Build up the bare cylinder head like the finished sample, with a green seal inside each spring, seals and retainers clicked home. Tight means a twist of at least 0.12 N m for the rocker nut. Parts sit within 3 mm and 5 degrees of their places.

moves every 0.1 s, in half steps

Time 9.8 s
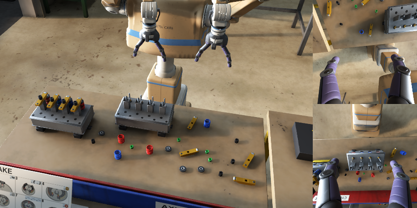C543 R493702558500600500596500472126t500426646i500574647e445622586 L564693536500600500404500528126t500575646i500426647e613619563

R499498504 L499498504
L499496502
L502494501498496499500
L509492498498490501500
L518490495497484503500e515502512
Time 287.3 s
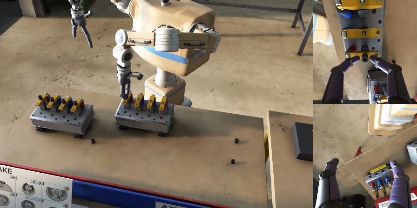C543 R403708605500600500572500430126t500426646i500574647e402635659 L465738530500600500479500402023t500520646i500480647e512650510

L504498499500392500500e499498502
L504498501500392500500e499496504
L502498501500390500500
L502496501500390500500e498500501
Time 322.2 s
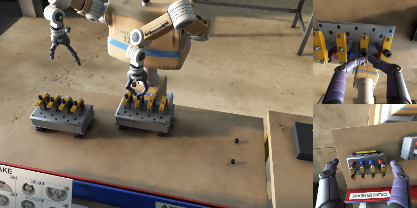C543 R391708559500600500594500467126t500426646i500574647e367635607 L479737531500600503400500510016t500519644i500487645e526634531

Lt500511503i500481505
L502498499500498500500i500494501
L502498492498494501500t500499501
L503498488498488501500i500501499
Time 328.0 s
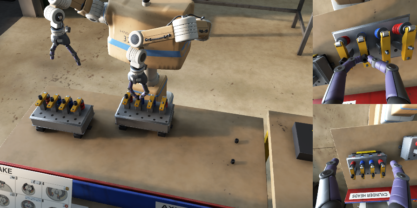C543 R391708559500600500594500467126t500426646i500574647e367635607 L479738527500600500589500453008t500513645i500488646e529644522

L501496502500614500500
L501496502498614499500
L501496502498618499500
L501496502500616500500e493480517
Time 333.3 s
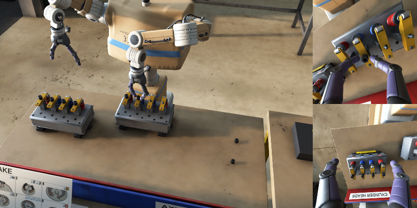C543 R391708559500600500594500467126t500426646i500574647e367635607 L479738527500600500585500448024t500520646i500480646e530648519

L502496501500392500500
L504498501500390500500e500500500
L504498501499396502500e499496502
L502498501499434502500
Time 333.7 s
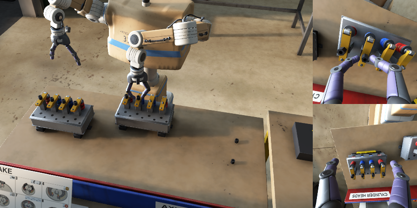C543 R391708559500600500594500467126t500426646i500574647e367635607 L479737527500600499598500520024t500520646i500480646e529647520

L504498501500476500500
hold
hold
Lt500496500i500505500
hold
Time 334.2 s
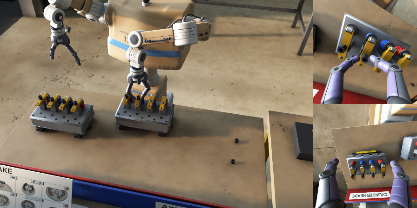C543 R391708559500600500594500467126t500426646i500574647e367635607 L479738527500600500597500524022t500520646i500481646e529648520

Lt500496500i500505500
Lt500496500i500505500
Lt500496500i500505500
Lt500501500i500501499
Lt500484492i500525487
Lt500468480i500545467
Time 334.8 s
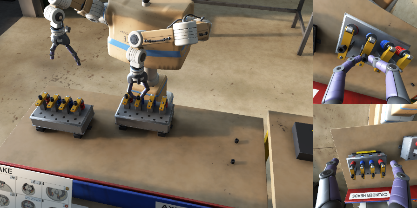C543 R391708559500600500594500467126t500426646i500574647e367635607 L479738527500600500597500524011t500514645i500486646e529648520

L501498502500502500500t500460470i500553449
L501496502500518500500i500553450
L501496502500542500500
L501496502500574500500
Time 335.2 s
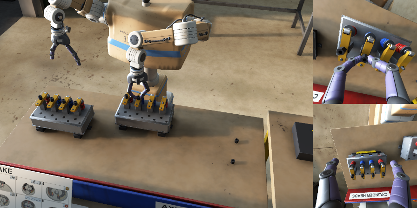C543 R391708559500600500594500467126t500426646i500574647e367635607 L479738527500600500599500510008t500513644i500488645e529647520

L501496502500600500500
L501496502500612500500e499478512
L501496502500614500500
L501496502500616500500
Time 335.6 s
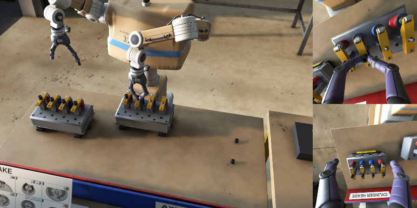C543 R391708559500600500594500467126t500426646i500574647e367635607 L479738527500600500579500438008t500513644i500488645e529644522

L503496503500616500500
L503496503498616499500e494480515
L503496503498614499500
L503496503500614500500
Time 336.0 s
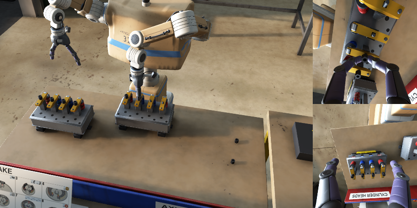C543 R391708559500600500594500467126t500426646i500574647e367635607 L479738527500600499507499400008t500513644i500488645e528640525

L503496503500616500500e494482515
L503496503498614499500
L503496503498614499500
L503496503500616500500
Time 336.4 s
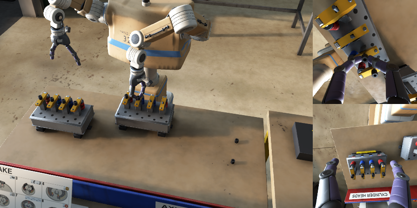C543 R391708559500600500594500467126t500426646i500574647e367635607 L479738527500600499430500429008t500513644i500488645e527636528

L503496503500614500500e493482519
L503496503500616500500
L503496503500616500500
L503496503499616502500
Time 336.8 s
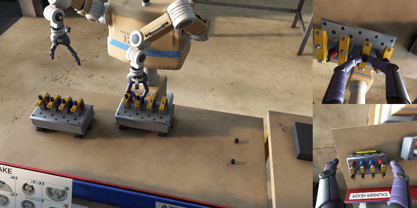C543 R391708559500600500594500467126t500426646i500574647e367635607 L479738527500600500400500504008t500513644i500488645e525633532

L504496501499616502500e498494508
L504496501500616500500
L504496501498614499500e501502498
L504496501500616500500
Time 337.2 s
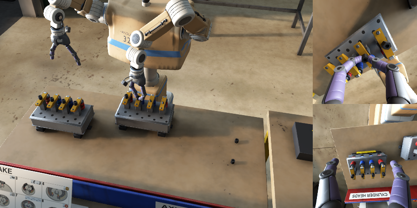C543 R391708559500600500594500467126t500426646i500574647e367635607 L479738527500600499436501577008t500512644i500488645e525632533

L504496501500616500500e502504492
L504496501500616500500
L504496501500608500500
L502496501500578500500
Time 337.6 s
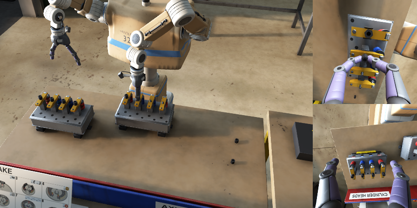C543 R391708559500600500594500467126t500426646i500574647e367635607 L479738527500600500504500600008t500512644i500488645e524631534

L502496501500540500500
L504496501500516500500
hold
hold
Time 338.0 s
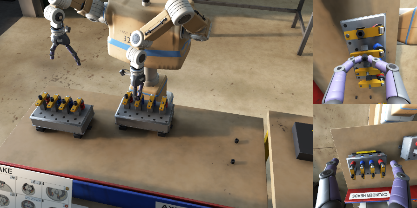C543 R391708559500600500594500467126t500426646i500574647e367635607 L479738527500600499532501595008t500512644i500488645e524631535

L502496501500498500500t500469481i500545467
L502496501500494500500t500489495i500518492
L504496501499486502500t500501500i500499500
L504496501501474502500t500503500i500497500
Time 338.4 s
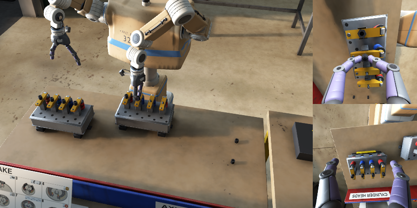C543 R391708559500600500594500467126t500426646i500574647e367635607 L479738527500600499525501597012t500515645i500486646e524631534

L503496503502442501500t500503500i500497500
L501498502500410500500
L501498502500392500500
L504498501500392500500t500499500
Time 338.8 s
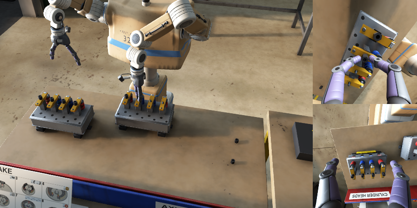C543 R391708559500600500594500467126t500426646i500574647e367635607 L479738527500600500462500593017t500517645i500483646e526633531

L504498501500392500500
L503498503500390500500i500498500e504516486
L503498503499390502500
L503498503499390502500i500499500
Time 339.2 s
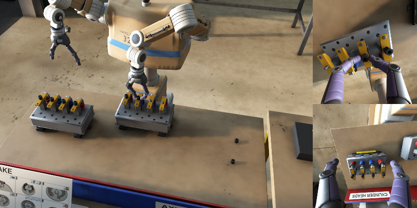C543 R391708559500600500594500467126t500426646i500574647e367635607 L479738527499600500407500537018t500517645i500482646e527636528

L504498501500390500500
L502498501500390500500
L501498502500390500500t500499499e501514490
L503498503500392500500
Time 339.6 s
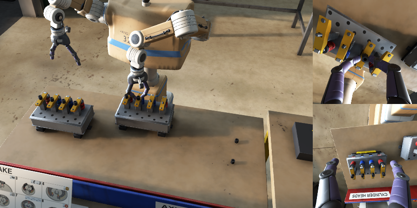C543 R391708559500600500594500467126t500426646i500574647e367635607 L479738527500600499408500460018t500517644i500482646e528640525

L503498503500392500500t500501500
L504498501500390500500
L502498501500388500500t500499500
L501498502499390502500e501516490
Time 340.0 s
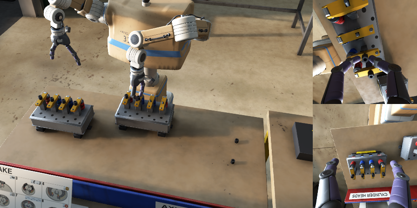C543 R391708559500600500594500467126t500426646i500574647e367635607 L479738527500600500464500407019t500517645i500482646e529644522

L501498502499390502500t500501500i500499500
L503498503500388500500t500502501
L502498501502388501500t500502501
L502498501502390501500e502514492
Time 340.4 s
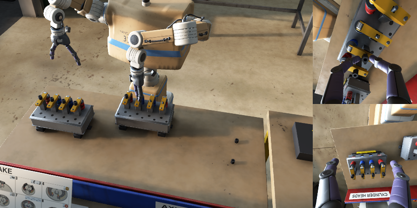C543 R391708559500600500594500467126t500426646i500574647e367635607 L479738527500600500542500409021t500519645i500481646e529648520

L502498501499390502500
L504496501500390500500t500501500i500499500e498498501
L503496503500392500500
L501498502500392500500e498504499
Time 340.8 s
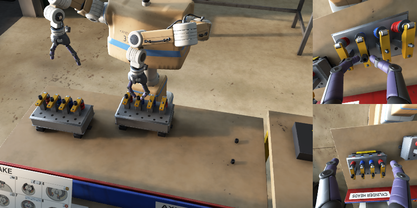C543 R391708559500600500594500467126t500426646i500574647e367635607 L479738527500600499594500466023t500520645i500480646e529648519

L502500501499392502500e499500502
L502498501499398502500
L504496501500434500500
hold
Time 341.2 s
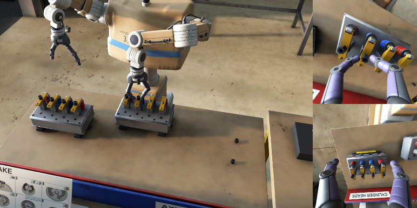C543 R391708559500600500594500467126t500426646i500574647e367635607 L479738527500600499597500524023t500520645i500480646e529649519

L504498501500494500500
hold
hold
Lt500496500i500504500
hold
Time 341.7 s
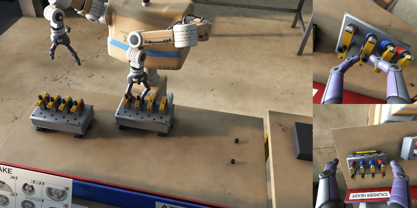C543 R391708559500600500594500467126t500426646i500574647e367635607 L479738527500600499597500525022t500519645i500481646e530649519

Li500504500
Lt500496500i500504500
Li500504500
Lt500499500i500504500
Lt500485493i500523489
L501498502t500469481i500543469
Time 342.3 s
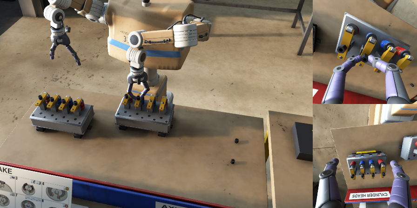C543 R391708559500600500594500467126t500426646i500574647e367635607 L479738527500600499597500525011t500514645i500486646e530649519

L501498502500504500500t500459469i500553449
L501496502500520500500i500552451
L501496502500542500500
L501496502500574500500t500461471e498484508
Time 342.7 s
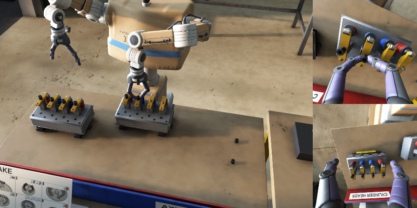C543 R391708559500600500594500467126t500426646i500574647e367635607 L479738527500600499599500511008t500512644i500487645e529649519

L501496502500600500500
L501496502500614500500
L501496502500614500500e499480512
L501496502500616500500
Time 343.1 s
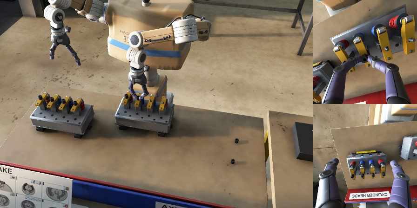C543 R391708559500600500594500467126t500426646i500574647e367635607 L479738527500600500579500439008t500512644i500488645e529645521

L503496503500618500500
L503496505500614500500
L503496505498616499500e494480515
L503496505498616499500
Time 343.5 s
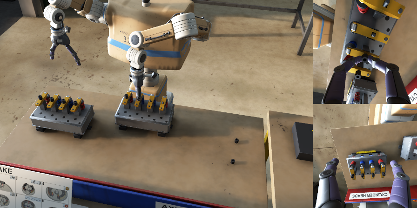C543 R391708559500600500594500467126t500426646i500574647e367635607 L479738527500600500506500400008t500513644i500488645e528641524

L503496503500614500500
L503496503500616500500
L503496503500616500500e491480518
L503496503498618499500
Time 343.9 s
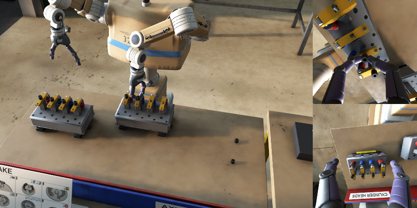C543 R391708559500600500594500467126t500426646i500574647e367635607 L479738527500600500430500428008t500513644i500488645e527637527

L503496503498614499500
L505496504500616500500
L505496504500616500500
L504496501500618500500e490482520
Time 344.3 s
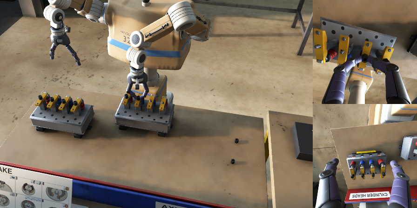C543 R391708559500600500594500467126t500426646i500574647e367635607 L479738527500600500400500493008t500513644i500488645e526634530

L504496501500616500500
L504496501500614500500e496494507
L504496501500616500500
L504496501499614502500e503502497
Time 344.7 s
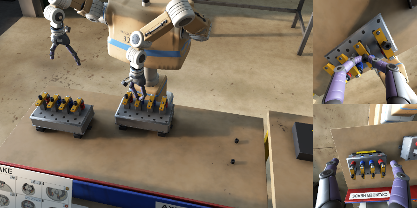C543 R391708559500600500594500467126t500426646i500574647e367635607 L479738527500600500436500577008t500512644i500487645e524632533

L504496501499616502500
L504496501500614500500
L502496501498610499500
L502496501498576499500
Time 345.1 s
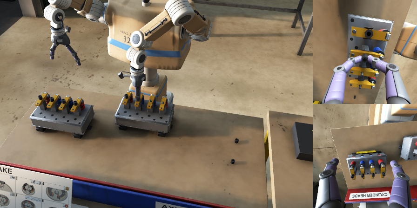C543 R391708559500600500594500467126t500426646i500574647e367635607 L479738527500600499512501599008t500512644i500487645e524631535

L502494501500542500500
hold
L502496501500504500500
hold
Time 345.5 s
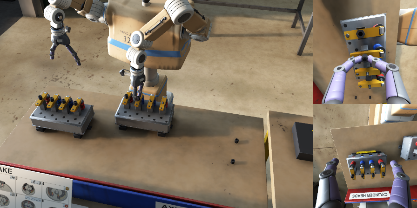C543 R391708559500600500594500467126t500426646i500574647e367635607 L479738527500600500531500595008t500512644i500488645e523630536

hold
L504496501500498500500t500478489i500533481
L504494501500494500500t500499500i500501500
L502496501500488500500t500502500i500498500
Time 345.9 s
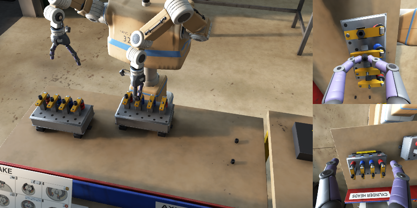C543 R391708559500600500594500467126t500426646i500574647e367635607 L479738527500600499529501596010t500514645i500487646e523630536

L504496501499474502500t500504500i500497500
L503498503501440502500t500502499
L503498503502408501500
L504498501500390500500t500499500
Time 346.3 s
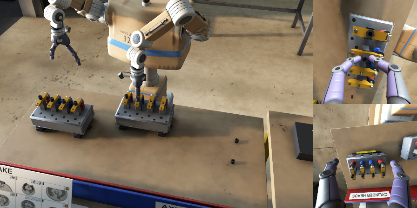C543 R391708559500600500594500467126t500426646i500574647e367635607 L479738527500600500489500599017t500517644i500483646e525632533

L503498503500388500500t500499500i500500499
L501498502500388500500
L502498501500386500500
L504498501500388500500t500502501i500497501e504514486
